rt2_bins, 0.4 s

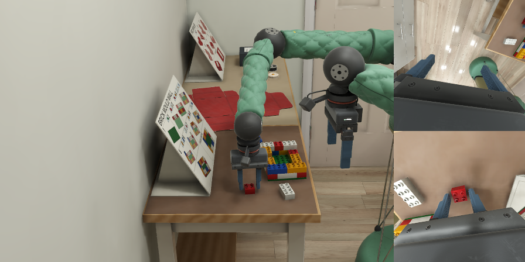R 742 284 25, 0 0 -100, 100 2 0, 43. L 562 612 312, 0 0 -100, 0 -100 0, 110. Camera 870 1673 894, 2 -90 -43, -100 1 -6

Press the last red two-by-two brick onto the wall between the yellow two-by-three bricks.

0 129 128 127 128 128 128 154 128 128 128 128 128 128 0
